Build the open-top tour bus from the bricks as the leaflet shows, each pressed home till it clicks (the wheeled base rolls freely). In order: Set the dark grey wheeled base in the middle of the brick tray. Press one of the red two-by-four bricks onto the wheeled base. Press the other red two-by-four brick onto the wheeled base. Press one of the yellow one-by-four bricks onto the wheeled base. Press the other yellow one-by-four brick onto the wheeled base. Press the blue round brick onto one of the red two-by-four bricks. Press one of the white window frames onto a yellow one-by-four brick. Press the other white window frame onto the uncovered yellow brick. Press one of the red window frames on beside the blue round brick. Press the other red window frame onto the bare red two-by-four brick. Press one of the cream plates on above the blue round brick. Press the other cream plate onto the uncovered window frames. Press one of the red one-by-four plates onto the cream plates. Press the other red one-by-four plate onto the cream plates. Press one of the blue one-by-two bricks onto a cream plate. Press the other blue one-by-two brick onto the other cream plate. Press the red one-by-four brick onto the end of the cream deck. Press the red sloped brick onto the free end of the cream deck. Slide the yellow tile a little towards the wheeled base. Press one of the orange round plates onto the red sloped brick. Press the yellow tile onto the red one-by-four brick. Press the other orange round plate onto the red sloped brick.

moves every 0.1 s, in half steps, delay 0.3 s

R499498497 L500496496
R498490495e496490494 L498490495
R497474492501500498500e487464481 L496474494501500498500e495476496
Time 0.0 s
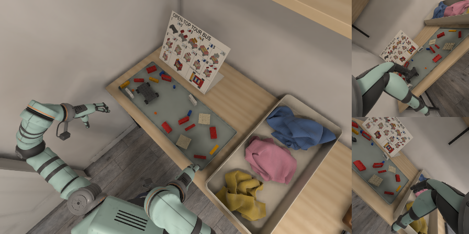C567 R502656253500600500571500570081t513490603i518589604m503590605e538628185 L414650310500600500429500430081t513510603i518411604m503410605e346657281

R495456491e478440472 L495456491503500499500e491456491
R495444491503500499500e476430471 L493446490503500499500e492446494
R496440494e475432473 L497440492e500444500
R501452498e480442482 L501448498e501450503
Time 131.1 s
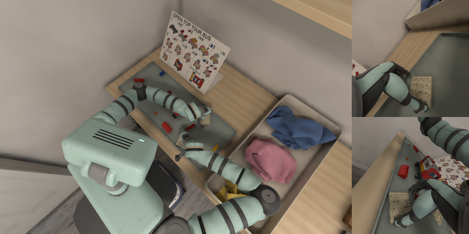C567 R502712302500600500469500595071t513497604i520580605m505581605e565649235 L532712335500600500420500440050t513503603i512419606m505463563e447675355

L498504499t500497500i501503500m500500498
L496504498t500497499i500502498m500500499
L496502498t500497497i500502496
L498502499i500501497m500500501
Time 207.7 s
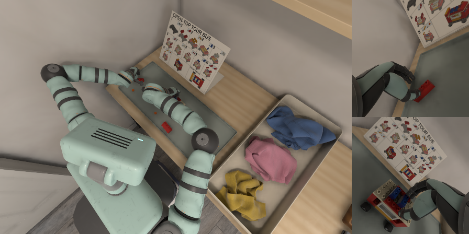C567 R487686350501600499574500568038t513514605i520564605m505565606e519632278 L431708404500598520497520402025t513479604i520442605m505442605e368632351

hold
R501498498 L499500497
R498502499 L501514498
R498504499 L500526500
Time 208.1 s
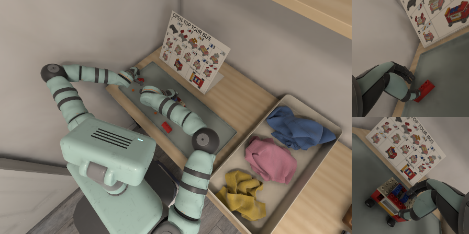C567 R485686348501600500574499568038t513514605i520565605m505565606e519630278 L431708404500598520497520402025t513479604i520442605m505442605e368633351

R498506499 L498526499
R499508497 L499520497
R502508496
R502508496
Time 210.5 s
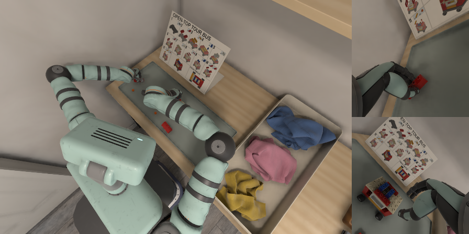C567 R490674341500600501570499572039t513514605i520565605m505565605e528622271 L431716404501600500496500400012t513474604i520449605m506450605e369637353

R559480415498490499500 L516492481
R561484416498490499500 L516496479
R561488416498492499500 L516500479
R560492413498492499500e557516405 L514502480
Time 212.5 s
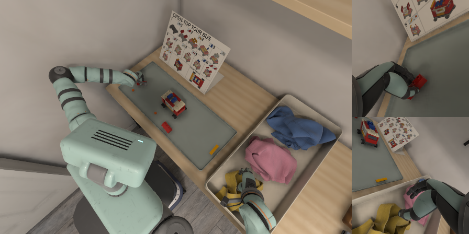C567 R557672248499600501539500592038t513514605i520565605m505565605e541621155 L437715398501600500496500400011t513473604i519449605m505450605e370640354

R523550464499492497500
R510540483498494499500
R503522493498496499500
hold
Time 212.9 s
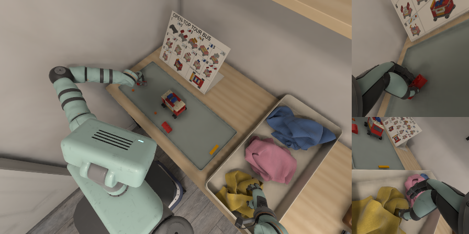C567 R567683236500600501533499594038t513514605i520565605m505565605e531620148 L437715398501600500496500400011t513473604i520449605m506450605e370640354

hold
hold
hold
R498498499
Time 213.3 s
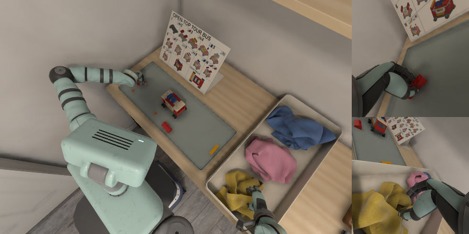C567 R568688234500600501531500595038t513514605i520565605m505565605e532621149 L437715398501600500496500400011t513473604i520449605m506450605e370640354

R497498501 L497498501
hold
R498496499 L498498499
hold
hold
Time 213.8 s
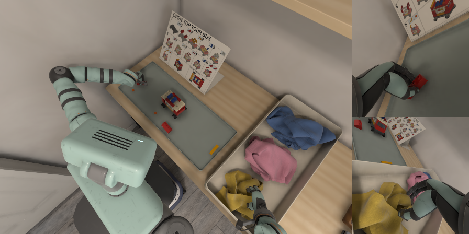C567 R567688235500600500531500595038t513514605i520565605m505565605e532621149 L437715399500600500496500400011t513473604i520449605m506450605e370640354

Lt501488496i499504498m499508496
Lt500496499i500501500m500503499
Lt500501500i500499500m500499500
Lt500501500i500499500
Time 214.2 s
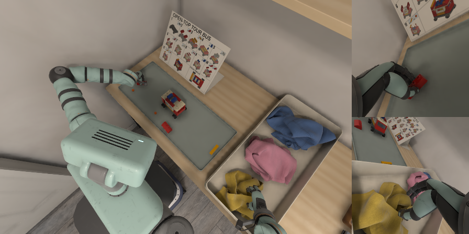C567 R567688235500600500531500595038t513514605i520565605m505565605e532621149 L437715399500600500496500400011t513473604i520449605m506450605e370640354

Lt500501500i500498500m500498500
Lt500502500i500497500m500497500
Lt500505500i500494500m500492500
Lt500511500i500489500m500488500
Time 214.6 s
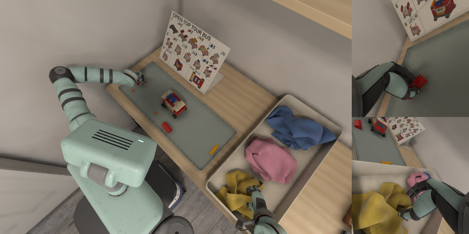C567 R567688235500600500531500595038t513514605i520565605m505565605e532621149 L437715399501600500496500400014t513475604i520448605m506449606e370640354

Lt500515500i500485501m500485500
Lt500518500i500482501m500483500
Lt500518500i500482500m500483500
Lt500514500m500487500
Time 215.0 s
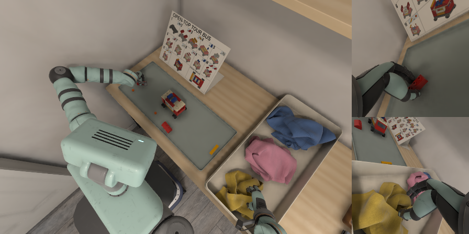C567 R567688235500600500531500595038t513514605i520565605m505565605e532621149 L437715399501600500496500400031t513482605i520439605m506439606e370640354

hold
hold
Li500499500
hold
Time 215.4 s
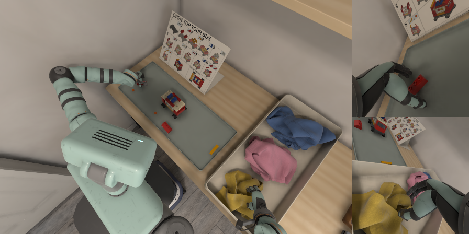C567 R567688235500600500531500595038t513514605i520565605m505565605e532621149 L437715399501600500496500400070t513502605i520419606m506420606e370640354

hold
L498492499
L498484499
L499470497
L499462497500502500500
L499472497500512500500
L498488499500520500500
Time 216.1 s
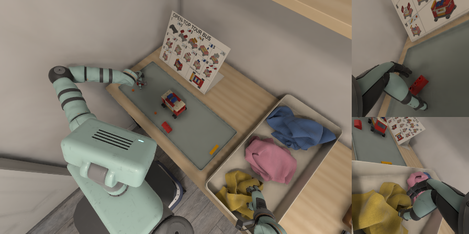C567 R567688235500600500531500595038t513514605i520565605m505565605e532621149 L437715399500600500496500400073t513504605i520418605m506418606e370639354

L498494499500528500500
L498496499500534500500
L498496499500536500500
L499494497500536500500
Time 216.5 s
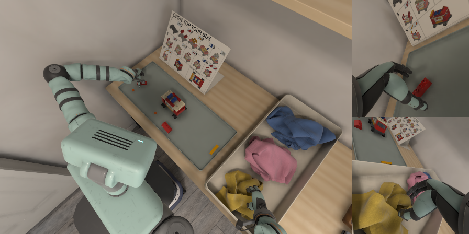C567 R567688235500600500531500595038t513514605i520565605m505565605e532621149 L437709398500600500488500401073t513504605i520418605m506418606e369634352

L499494497500536500500
L498494499500536500500
L498496499500536500500
L498496499500536500500
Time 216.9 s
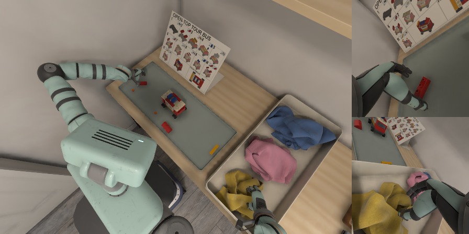C567 R567688235500600500531500595038t513514605i520565605m505565605e532621149 L437709398500600500462500407073t513504605i520418605m506418606e368629350

L498494499500536500500
L499494497500536500500
L499494497500536500500
L498494499500536500500
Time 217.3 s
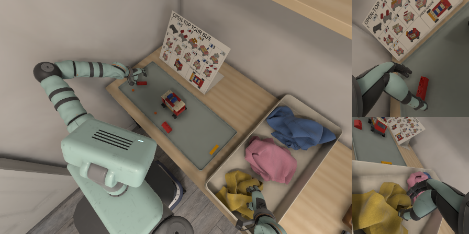C567 R567688235500600500531500595038t513514605i520565605m505565605e532621149 L437708399500600500438500421073t513504605i520418605m506418606e368626348

L498496499500536500500
L498498499500536500500
L499500497500536500500
L499500497500536500500
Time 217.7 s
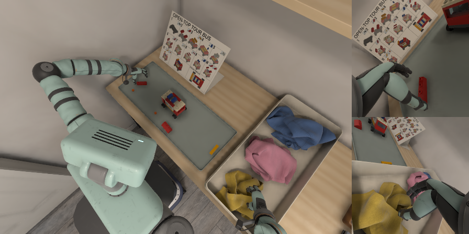C567 R567688235500600500531500595038t513514605i520565605m505565605e532621149 L437708398500600500422500438073t513504605i520418605m506418606e367625348

L498500499500536500500
L499498497500538500500
L499498497500538500500
L499498497501536498500
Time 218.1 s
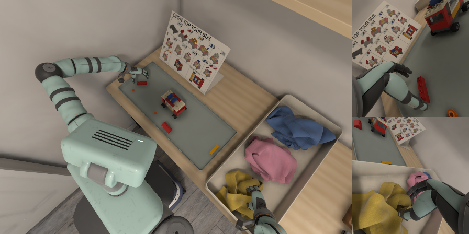C567 R567688235500600500531500595038t513514605i520565605m505565605e532621149 L436708399500600500407500464073t513504605i520418605m506418606e367628349

L498500499503530499500
L498500499502524501500
L499498497500514500500
hold
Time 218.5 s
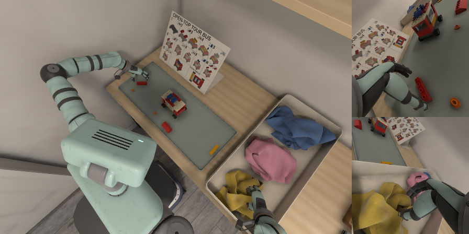C567 R567688235500600500531500595038t513514605i520565605m505565605e532621149 L437708399500600500400500492073t513504605i520418605m506418606e368632351

hold
L497500497500496500500
L498506495499492502500
L500516496
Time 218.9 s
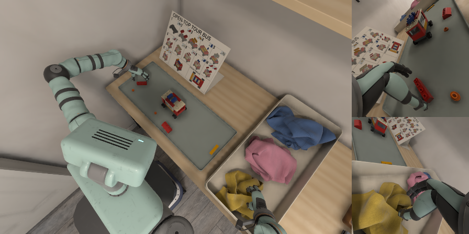C567 R567688235500600500531500595038t513514605i520565605m505565605e532621149 L437709399501600500400501503073t513504605i520418605m506418606e369635352

L499522497500498500500
L498522499
L499518497
L499510497
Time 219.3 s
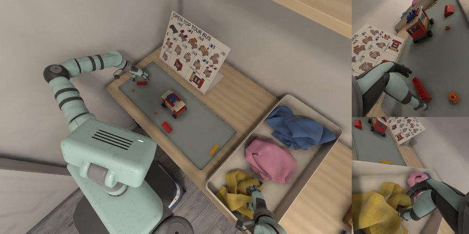C567 R567688235500600500531500595038t513514605i520565605m505565605e532621149 L437711398500600500400500500073t513504605i520418605m506418606e369635353

hold
hold
hold
R494476504 Lt500496500i500505500m500504500
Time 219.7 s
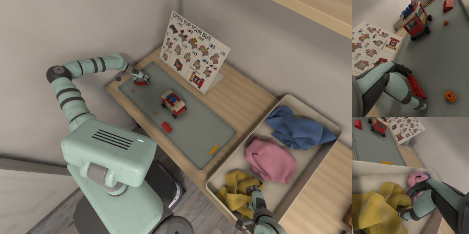C567 R567688235500600500531500595038t513514605i520565605m505565605e532621149 L437715398500600500400500500073t513504605i520418605m506418606e369638353

R487454514 L500498500
R471442533 Lt500496500i500504500
R458440553 L499498497t500496500i500504500m500504500
R447450568 Li500505500m500504500
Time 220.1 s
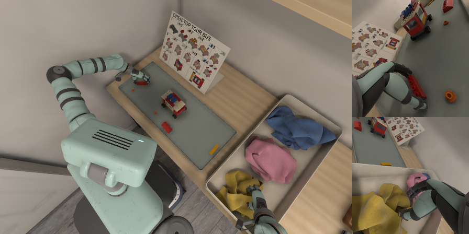C567 R567684236500600500531500595038t513514605i520565605m505565605e532621149 L437715398500600500400500500069t513502605i520420605m506420606e369638353

R441460574 L498498499t500496500m500504500
R441468576 Lt500501500i500499500m500505500
R438476577 L499496497t500497500i500502500m500501499
R437482579e583524596 L499492497t500489500i499505500m500504499
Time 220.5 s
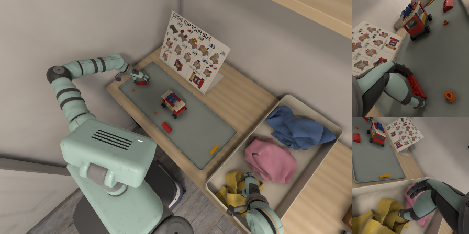C567 R557673248500600500531500595038t513514605i520565605m505565605e537621152 L437716398500600500400500499062t513499605i520425605m506424606e369638354

R437484579 L499486497500498500500t500481500i499509500m500507499
R437486579 L499472497500492500500t500481499i499509500m500508499
R437490579 L503460495501486498500t501481499i499511500m500510499
R435494578 L512444488501480498500
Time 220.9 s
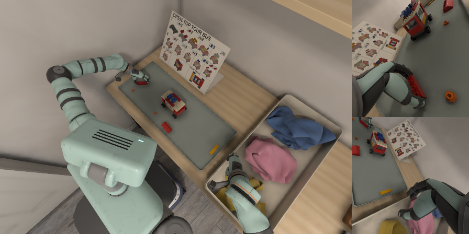C567 R545669264500600500531500595038t513514605i520565605m505565605e555626169 L437715398500600500400500500060t513498605i520425605m506425605e369638353

R435498578 L523432480500476500500
R437502579 L536426466500474500500
R437504579 L551426457500474500500
R438506577 L561434449500474500500
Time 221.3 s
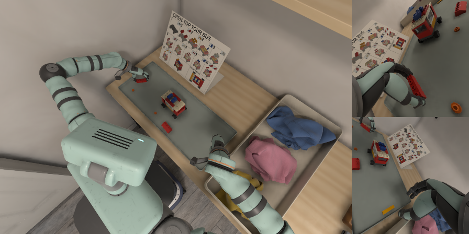C567 R530667284501600500531500595038t513514605i520565605m505565605e566627197 L439706397500600500401500487058t513497605i520426605m506426605e368631351

R438508577 L565446444498474499500
R438514577 L572454441498474499500
R440518578 L574462440498474499500
R441522576 L574468440499474497500e531568547
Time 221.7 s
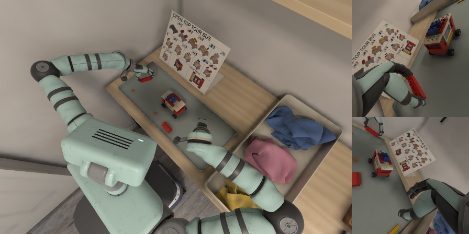C567 R518668300501600500531500595038t513514605i520565605m505565605e564625225 L448693389499600501405500470058t513497605i520426605m506426605e368623347

R441528574 L574474440499472497500e552574555
R444536573 L567482445501472498500
R448544569 L557492454501474498500
R460548552 L543502465500478500500
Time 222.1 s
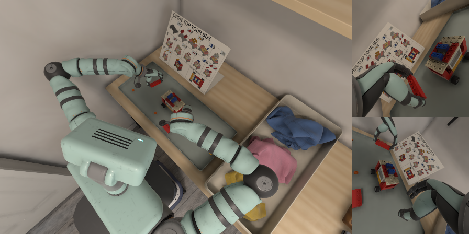C567 R504672318501600499531500595038t513514605i520565605m505565605e555626248 L464685376499600500412499452058t513497605i520426605m506426605e371632353

R473550534 L527508475500482500500
R485544517 L513506486501490498500
R492534507 L503500493
R497526501
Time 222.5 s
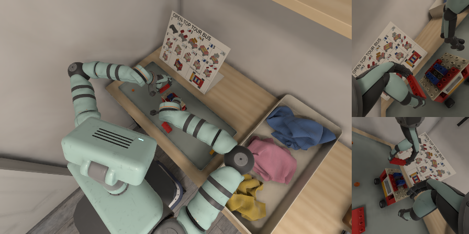C567 R493683334501600500531500595038t513514605i520565605m505565605e544632263 L478684366500600500424500435058t513497605i520426605m506426605e385644363

R501518498
R502510496
R500506496
L499496497499498502500
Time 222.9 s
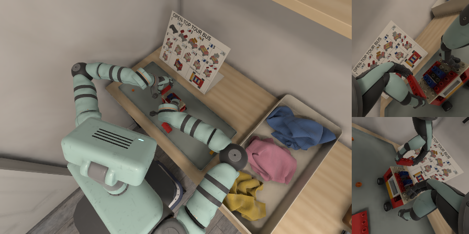C567 R491690336500600500531500595038t513514605i520565605m505565605e542639266 L479685365501600501426501433058t513497605i520426605m506426605e388646364

hold
L501496498500500500500
hold
Ri501499500 L499498497
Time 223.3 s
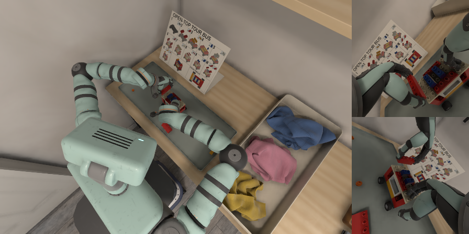C567 R491692336500600500531500595039t513514605i520565605m505565605e542640266 L479685365500600500426500432058t513497605i520426605m506426605e388646364

L499500497497500497500
L500504500494502495500
L500520500495502496500
L499532497
L500522496
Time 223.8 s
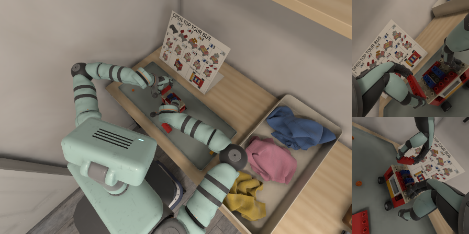C567 R491692336500600500531500595039t513514605i520565605m505565605e542640266 L479685365501600499426500433058t513497605i520426605m506426605e388646364

L500508496500500500500
Ri499499501 L499504497
L501504498
hold
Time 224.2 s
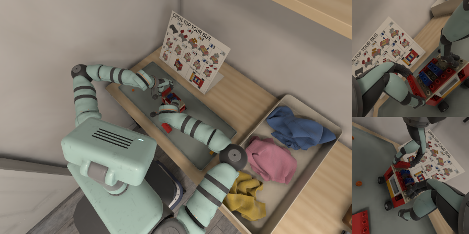C567 R491692336500600500531500595038t513514605i521565605m505565605e542640266 L479690365503600497426500433058t513497605i520426605m506426605e386648363

R501500498
hold
Ri500499499
Li500509500m499509499
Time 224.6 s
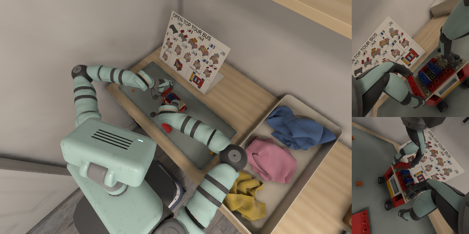C567 R491692336500600501531499595038t513514605i520565606m505565605e542640266 L479691365503600497426500433058t513497605i520426605m506426605e386649363

L498496499
L498490499
L499490497
hold
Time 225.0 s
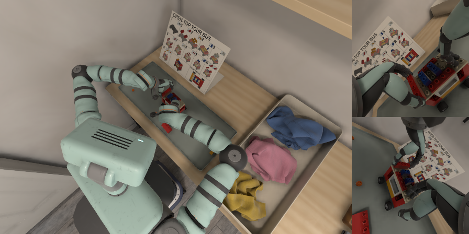C567 R491692336500600501531499595038t513514605i520565605m505565605e542640266 L479691365503600497426500433058t513497605i520426605m505426605e386649363

hold
hold
Ri500501500
hold
